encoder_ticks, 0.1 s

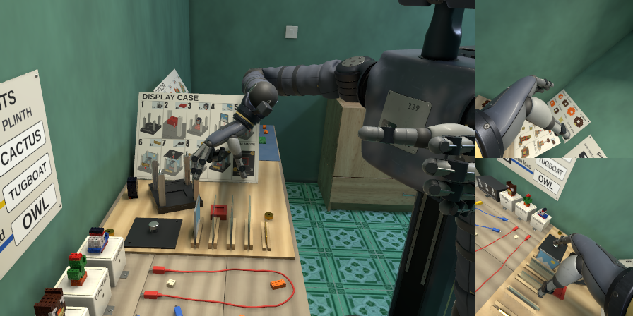R joints 68 62 -71 134 44 -81 90, 478 -195 186, 10 21 -97, 97 -25 4, 96, tips 15 -12 123, 23 106 124, 6 106 125, -10 40 66, -21 39 60. L joints 25 19 16 140 0 -65 95, 516 363 481, 95 -28 14, -25 -95 -22, 96, tips 15 12 123, 21 -106 124, 4 -106 125, -13 -107 122, -28 -104 102. Torso joints 692. Base. Camera 792 610 608, -37 -84 -40, -92 40 3
2821,2754,1241,3577,2546,1125,3069,96,15,-12,123,23,106,124,6,106,125,-10,40,66,-21,39,60,2332,2267,2232,3637,2044,1308,3130,96,15,12,123,21,-106,124,4,-106,125,-13,-107,122,-28,-104,102,692,0,0,2048

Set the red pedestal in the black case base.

2887,2801,1160,3595,2553,1062,3067,96,15,-12,123,23,106,124,5,106,125,-10,40,66,-21,39,61,2332,2266,2232,3637,2044,1307,3130,96,15,12,123,21,-106,124,4,-106,125,-13,-107,122,-28,-104,102,692,0,0,2048
